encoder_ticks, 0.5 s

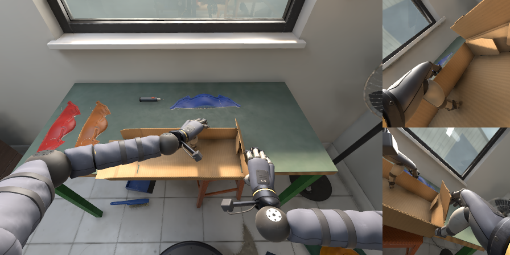R joints 31 56 -90 135 -41 -88 100, 409 -195 874, 57 -6 -82, 81 -11 58, 80, tips 14 -2 124, 20 93 126, 4 93 125, -12 93 122, -27 95 107. L joints 54 25 -88 89 1 -33 68, 578 -41 817, 32 -25 -91, -74 54 -41, 91, tips 18 4 124, 20 -102 125, 4 -102 126, -13 -103 122, -27 -101 104. Torso joints 713. Base. Head 0 50. Camera 124 0 1420, 64 0 -77, 0 -100 0
2399,2685,1021,3583,1581,1041,3189,80,14,-2,124,20,93,126,4,93,125,-12,93,122,-27,95,107,2662,2332,1047,3062,2059,1678,2823,91,18,4,124,20,-102,125,4,-102,126,-13,-103,122,-27,-101,104,713,0,0,2048,2046,2618

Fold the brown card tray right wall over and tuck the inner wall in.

2410,2667,1036,3559,1607,1046,3179,54,15,9,125,21,87,126,4,89,125,-12,86,122,-27,88,109,2674,2333,1018,3032,2070,1763,2799,88,19,5,124,23,-94,127,4,-101,125,-13,-103,122,-27,-102,103,712,0,0,2048,2046,2618
